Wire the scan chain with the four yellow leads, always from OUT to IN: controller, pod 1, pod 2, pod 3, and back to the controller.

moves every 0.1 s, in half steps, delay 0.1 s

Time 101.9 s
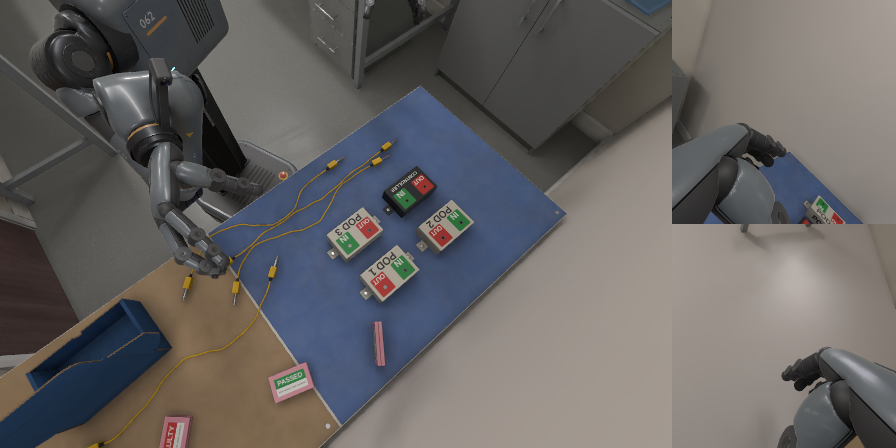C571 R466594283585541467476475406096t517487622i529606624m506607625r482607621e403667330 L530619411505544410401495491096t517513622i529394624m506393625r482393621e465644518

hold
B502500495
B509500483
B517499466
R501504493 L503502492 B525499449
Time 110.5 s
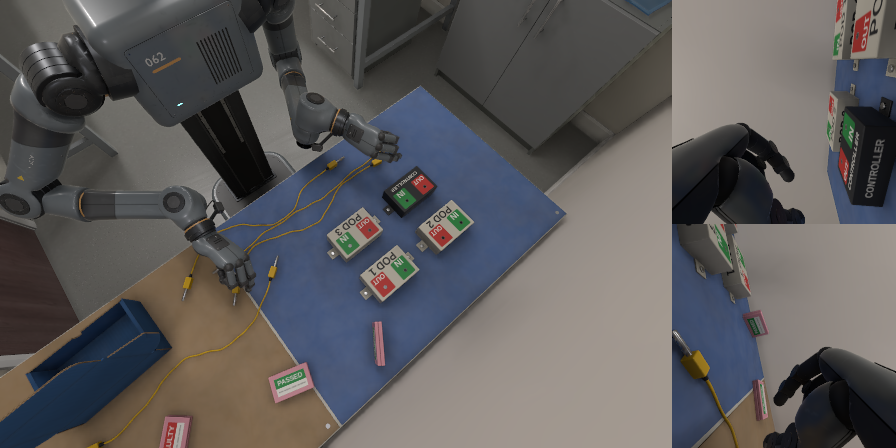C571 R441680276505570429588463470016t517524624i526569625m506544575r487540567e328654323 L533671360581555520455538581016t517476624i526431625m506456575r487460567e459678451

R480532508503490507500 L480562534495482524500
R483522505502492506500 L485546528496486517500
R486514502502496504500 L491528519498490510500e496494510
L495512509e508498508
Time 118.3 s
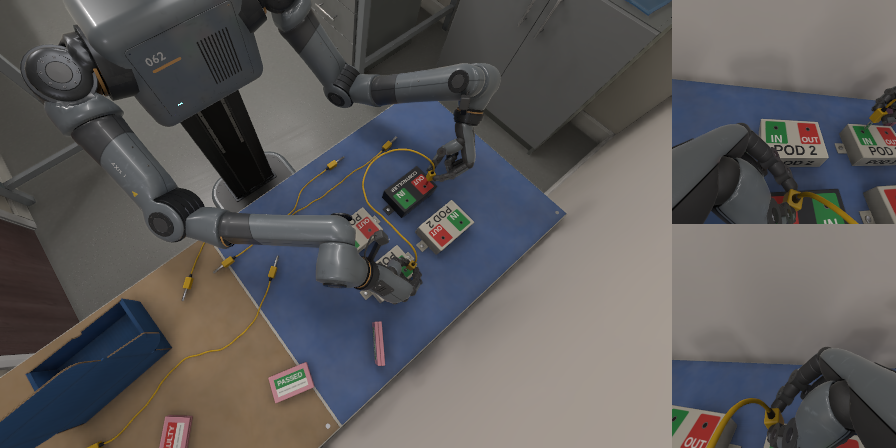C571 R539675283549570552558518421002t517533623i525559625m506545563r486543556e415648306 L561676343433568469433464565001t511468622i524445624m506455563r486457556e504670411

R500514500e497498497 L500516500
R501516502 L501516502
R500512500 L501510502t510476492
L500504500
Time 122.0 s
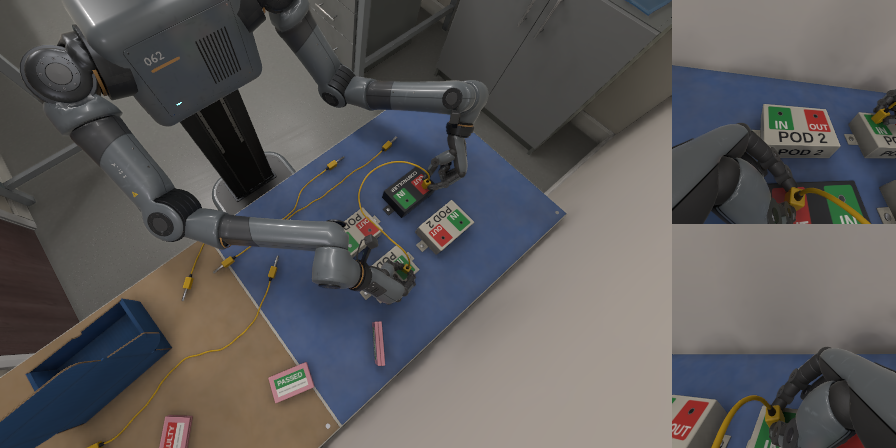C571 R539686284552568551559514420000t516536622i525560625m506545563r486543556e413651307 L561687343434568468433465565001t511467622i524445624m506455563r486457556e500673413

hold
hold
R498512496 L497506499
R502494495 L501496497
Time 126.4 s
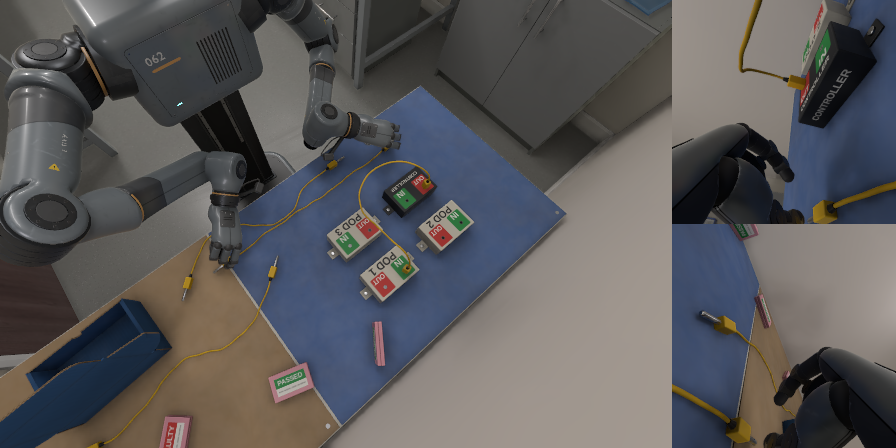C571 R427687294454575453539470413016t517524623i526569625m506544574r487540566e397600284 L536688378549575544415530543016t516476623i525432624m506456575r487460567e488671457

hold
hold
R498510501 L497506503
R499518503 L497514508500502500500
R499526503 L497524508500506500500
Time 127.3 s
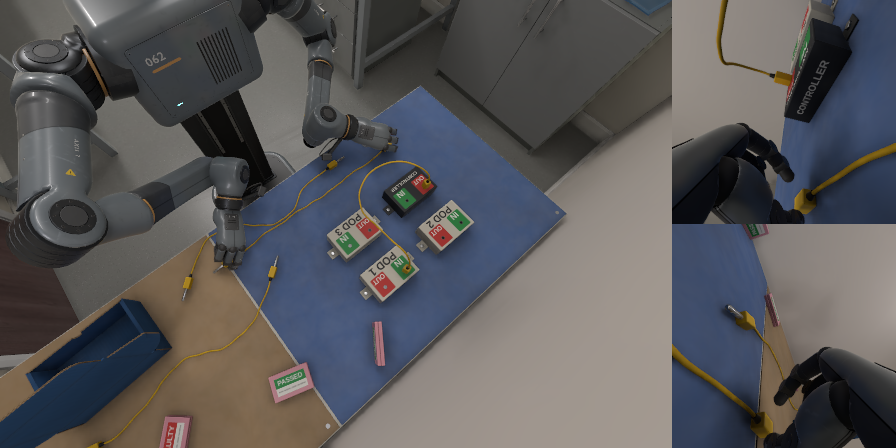C571 R427694295454575453540470413016t517524623i526569625m506544574r487540566e399605284 L535695380551575542417530547016t516476623i525432624m506456575r487460567e486669461

R500514500 L501514502500502500500
R500506500
hold
L500502500
Lt501501501
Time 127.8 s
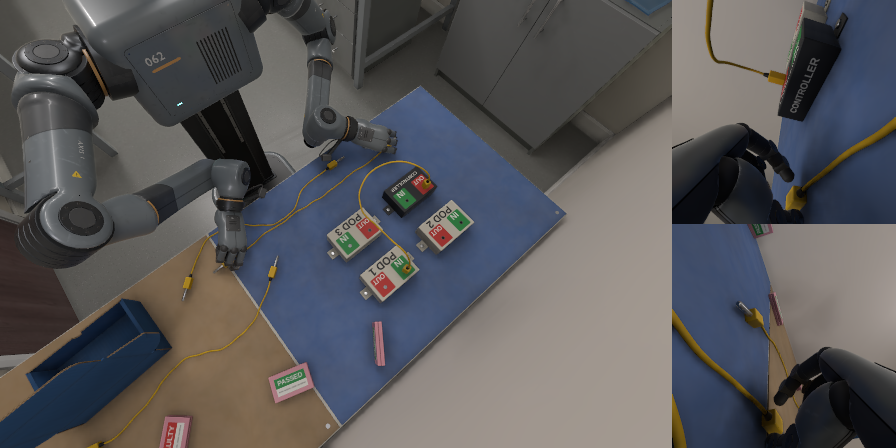C571 R427696295454575453540470413015t516525623i526569625m506544574r487540566e400607285 L535697380552575541418530548015t516476623i525432624m506456575r487460567e486668462

Rt502501501i500498500 Lt501498501i500501501
R500502500t501507500i499492500 L502504499t501493500i499506500
R501504502t501503500i500495500 L503508501t501495500i499510500
R503506501t501508498i499493498m500500499r500500499 L504508500t501494500i499505500
Rt503516496i499485495m500500497r500500497 L505508502t502495500i500505500
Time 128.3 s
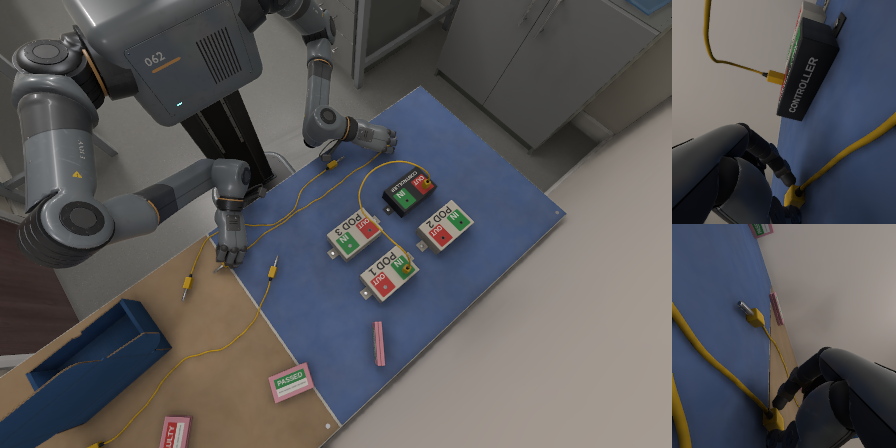C571 R427697296454575453540470413009t515529623i525563625m506544574r487540566e400607285 L535697380551575541418530548007t515471624i525439625m506456575r487460567e486669462

Rt504524492i498479491 Lt502495500
R503502501t503519494i499483493m500500497r500500497 Lt503496499i500504499
Rt503514496i499488495m500500497r500500497 Lt503488497i499511496m500500498r500500498
Ri499487495m500500497r500500497 Lt504482494i499517493m500500497r500500497
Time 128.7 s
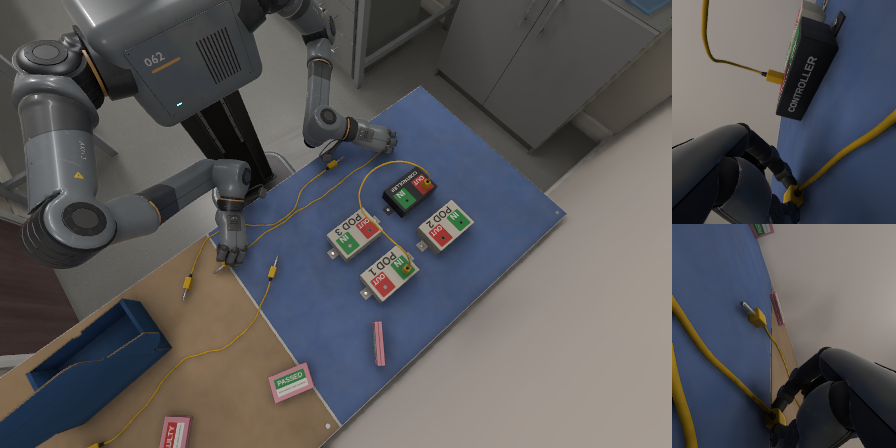C571 R427697296454575453540470413001t515534622i525559623m506544571r487540563e401608285 L535697380551575541418530548003t515469624i525441625m506456575r487460566e486668462

R502498499t504516494i499484493m500500497r500500497 L503502501t504484495i499515494m500500497r500500497
R502492499t505519493i499482492m500500497r500500497e504490500 L502496499t505481493i499518492m500500497r500500497
R500478500t505520492i499481491m500500497 L502478499t505476491i498523489m500500497r500500497
R498464501t505521492i498479491m500500497r500501498 L502460499t504483495i498517493m500500497r500500497
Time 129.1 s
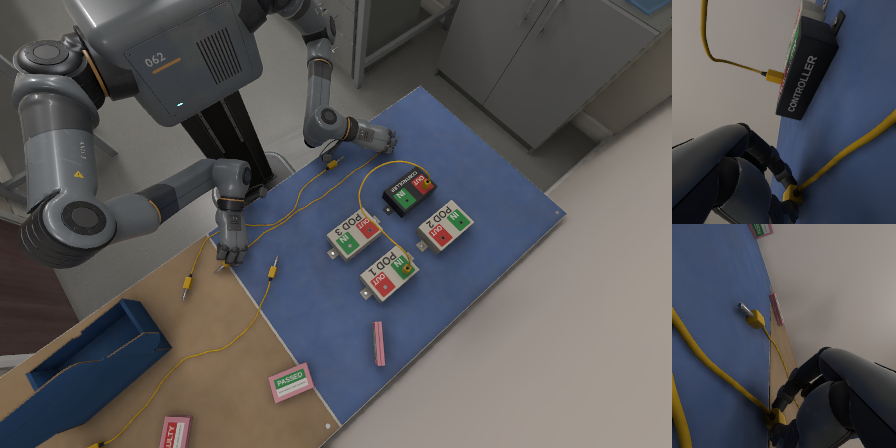C571 R427695296454575453540470413000t515535622i525559623m506544566r487540559e401606285 L536696380551575541418530548000t514466623i524442624m506456570r487460562e486669462

R498454501e490464498 L498450501t504490497i499511496m500500497r500500497e513494499
R498454501m500501498r500501499e494458500 L498452501m500500497
R500470500 L500472500t505490497m500500497r500499497
Rt506522492r500501499 L501490502t505489497m500500497
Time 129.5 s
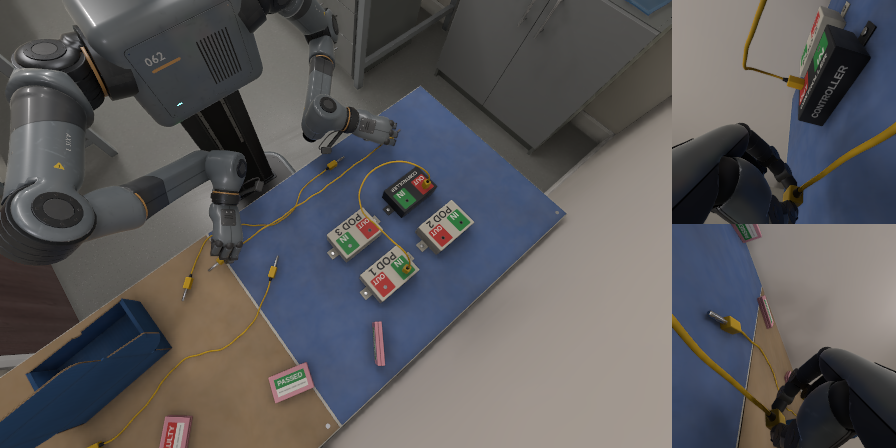C571 R427687296455576453540470413000t514535622i525558624m506545564r487542557e399600284 L535687381552575541418530548001t514467623i524442625m506456567r487460559e488668462

R502498499 L500498500
Lm500499498r500499499
hold
hold
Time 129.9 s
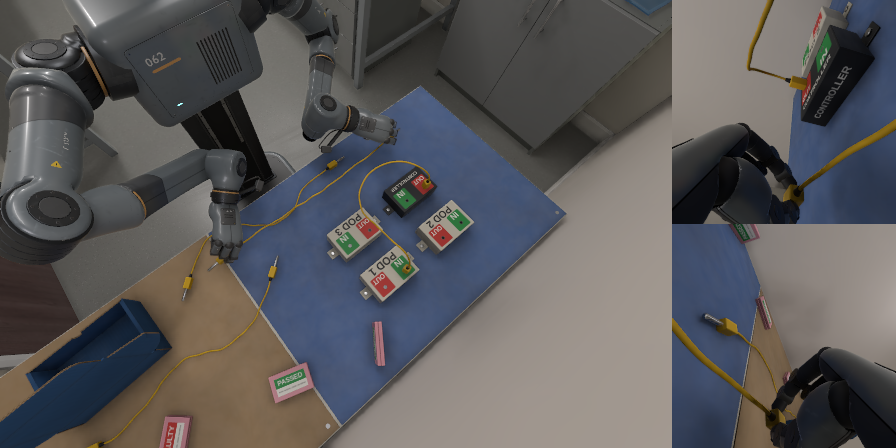C571 R427686296454575453540470413001t514535622i525559624m506545563r486542557e399599284 L535687381552575541418530548002t515468623i524442625m506455563r487458557e488668462

R500498500 L500496500
R508480492504502494500 L501480497496498506500
R517460482511506489500 L504460494490494513500
R527444471517510484500e408490486 L514440488485490517500e484532455
R537434459520512481500e385512485 L527430480482488520500e472548421
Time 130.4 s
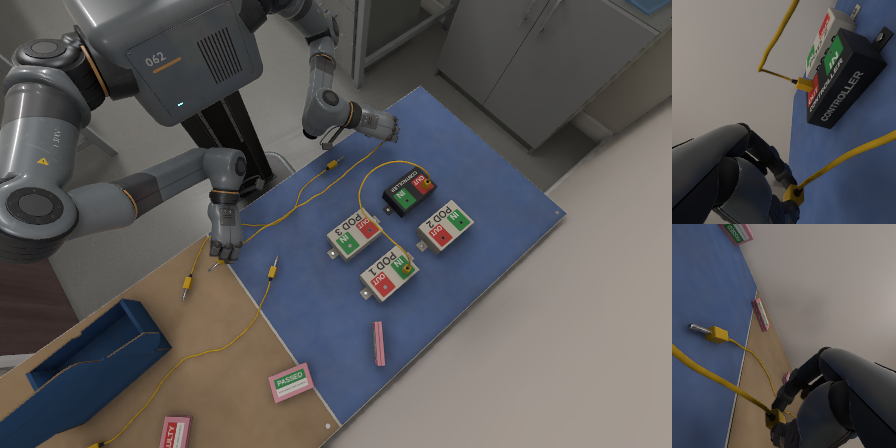C571 R429682294456579457537472412001t514535622i525559624m506545563r486542557e394594284 L536683380547579539416528546002t515468623i524442625m506455563r487458557e488669460

R544430445519514479500e410494496 L538428471481488523500t503487496i499512495r500499500e471556382
R555432440519514479500e450470505 L547432463483488522500t503485495i499515494e483546353
R567436442519514479500e477468507 L559442458483486522500t503482494i498517493e506524346
R573442442519516479500t507522492i498479490e493474505 L563448454482484520500t504480493i498519491
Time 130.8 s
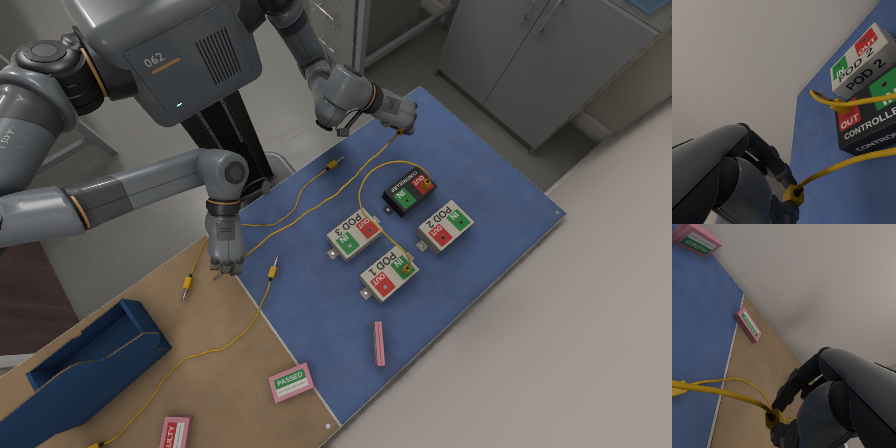C571 R439669284465590473524481405000t514535622i525559624m506545563r486542557e376593283 L543668374530590531408519535002t514467623i524443624m506455563r486457556e483680436

R574450439519516479500e508482503 L564454450482484518500t505478492i498521490
R575454441519516477500e516486502 L566456449482484518500t506476491i498523489
R577460440517516478500 L567462448479484517500t507478492i498521490
R579464439514518477500 L570466445478484515500t508476491i498523489
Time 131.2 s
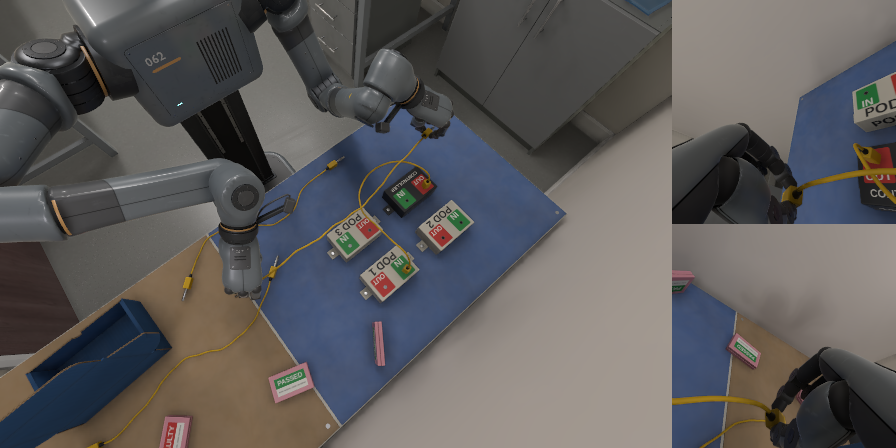C571 R455658272477597491510493401001t514535623i525559624m506545563r486542557e377588284 L556658363512597522403507522001t512466623i524443624m506455563r486457557e493676410

R580470443514518477500 L570472445478484515500
R582474442514518477500 L573476446478484515500
R583480444512518476500e556508505 L573480446478482514500
R586484445510518476500 L576482447476482510500
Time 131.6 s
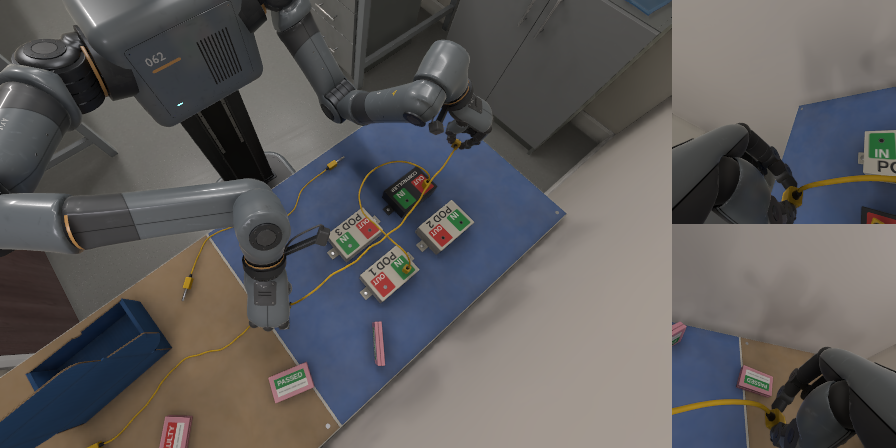C571 R474651259493600504496504400001t514535623i525559624m506545563r486542557e387590284 L571652350497600507401496510000t512466623i524444624m506455563r486457557e502665393

R585490450509518475500 L576488449475482508500
R586496451508518473500 L578492448473484509500
R583504455506518474500 L579498450473484507500
R583512461504518472500t508522491 L582504451473482507500
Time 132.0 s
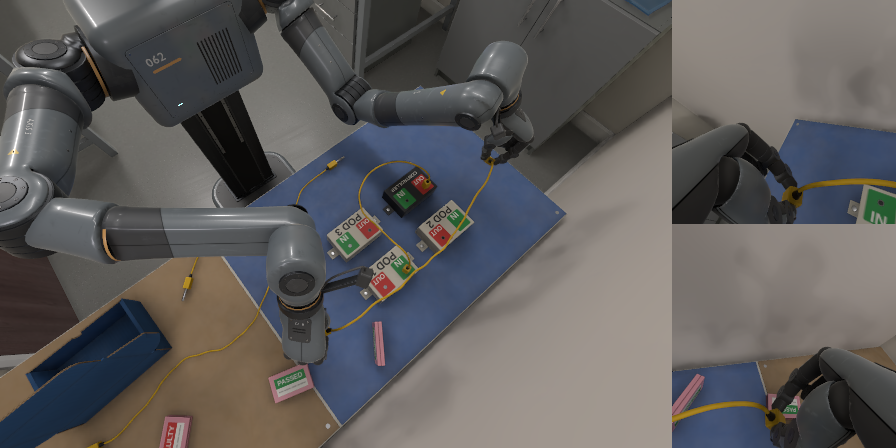C571 R493649248512599512484514402001t514535623i525559624m506545563r486542557e401594286 L586649338488599488401488499000t512466623i524444624m506455563r486457557e510653383

R576524475502518473500e557530522 L581516456474484504500
R567536490502518473500e544528518 L574526459473484503500t509476491i498523488e527464502
R561544516499516472500e524530510 L543542458470484501500e508496508
R554550542499516470500e505534502 L507556458470486501500
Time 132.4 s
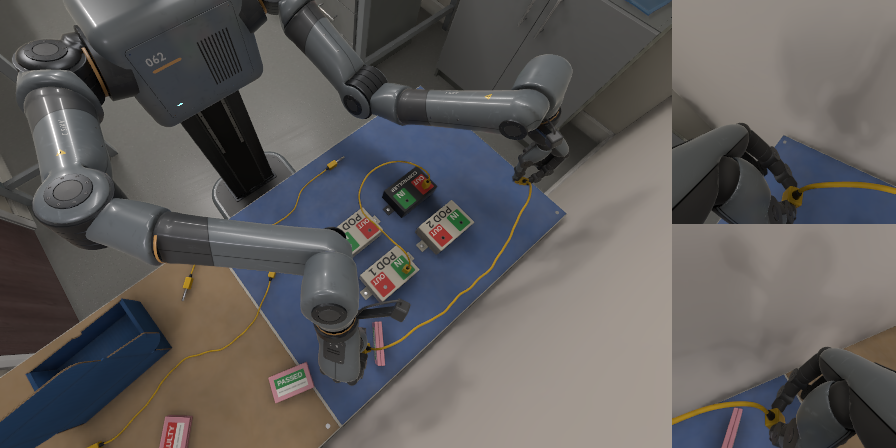C571 R512654242536593512474522406001t515535623i525559624m506545563r486542556e415602291 L604653325485592465403480489001t512466623i524444624m506455563r486457557e516642380

R545554566499514470500e493532494 L465564469470488500500
R537556578496512469500 L440562480470488500500t509478492i498520490e441592529
R526552584496512469500 L428556493470488500500t509486496i499513494e440594553
R520548585496512469500 L427550502470490500500t508488497i499511496e440586564
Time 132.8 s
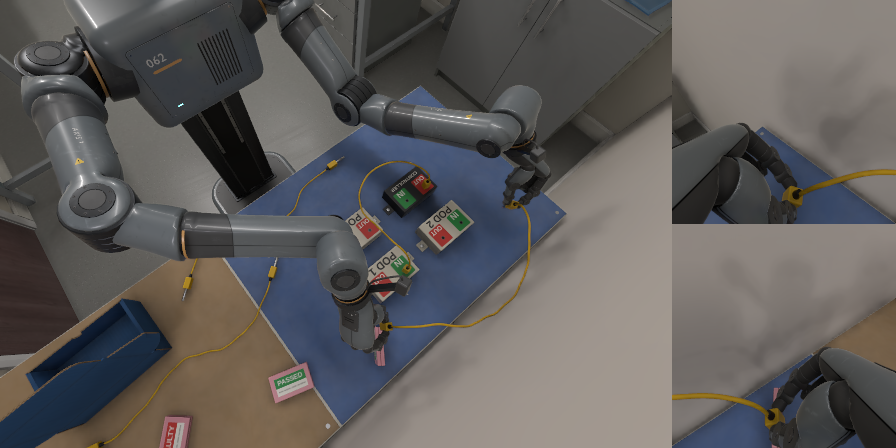C571 R521664254554584507470526408001t516535623i525559624m506545563r486542557e414607290 L598664318487583446404476486001t513467623i524444624m506455563r486457557e508654383

R513540574497510471500e486550497 L435542505472492501500t507485496i499514494e450572566
R506536562496508476500e483566501 L448534504476494499500t505482494i499518492e461556564
R504528546497506482500e486566504 L460526502482496499500t504484495i499516493e469538550
R502518532497502488500e492552508 L470516501487498501500t503486496i499513495e479522533
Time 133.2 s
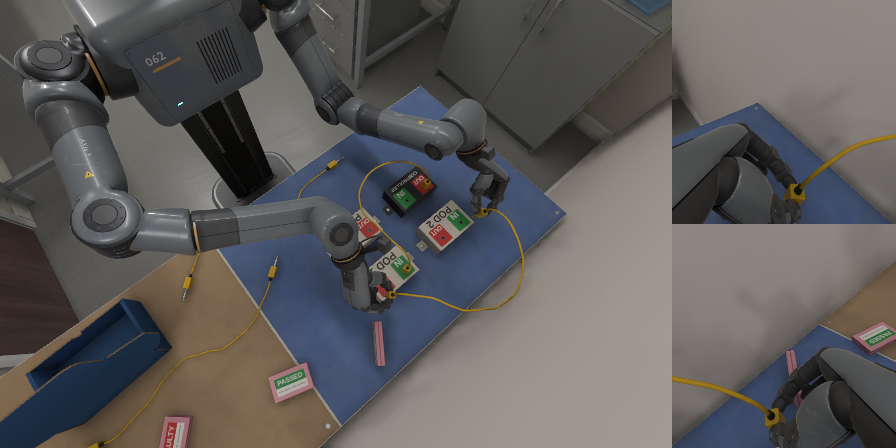C571 R525672271570571500469530410001t516535623i525559624m506545563r486542557e411617290 L584673318492571430405474485002t517467623i524442625m506455563r486457557e497670397

R501508517500500494500e495530504 L484508502t503489497i499511496
hold
L500500500500502500500
R499502498
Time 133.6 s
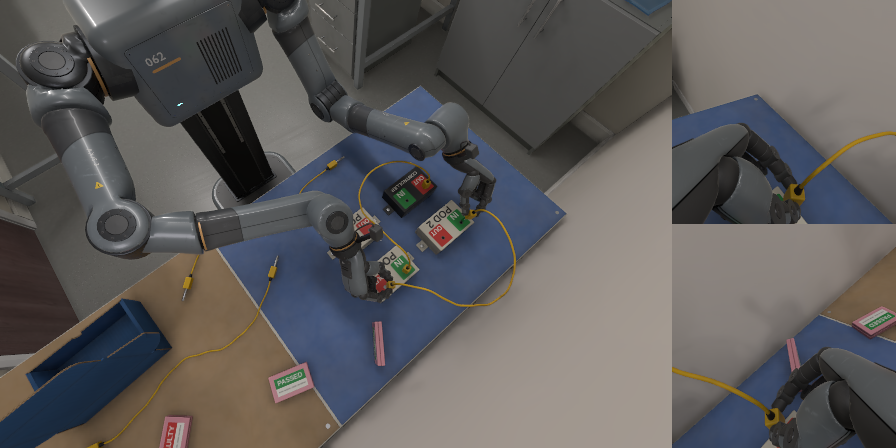C571 R526674275574567499470531410001t516535623i525559624m506545563r486542557e409624290 L580675318492566426405472485002t516468623i524442625m506455563r486457557e494673401

hold
hold
hold
hold
R497508503497500497500 L500506500497500493500e498508522
